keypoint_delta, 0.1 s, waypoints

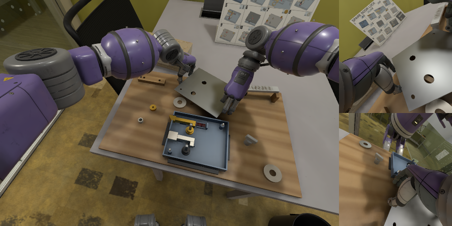R 228 460 323, 0 100 -2, -57 -2 -82, 46, tips 16 16 124, 24 77 125, 6 77 126, -10 40 66. L 68 459 465, 0 100 1, -65 1 -76, 30, tips 13 -16 124, 15 -77 125, 7 -44 74, -10 -40 66. Base. Head 0 58. Camera 1245, 0 85 53, 100 0 0

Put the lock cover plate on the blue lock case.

R492488496496499498501499506t494499499i500500500m499499500r500501499 L497488492498501498506500503t507500500i501500500m500500500r500500499 B500500500 E502497
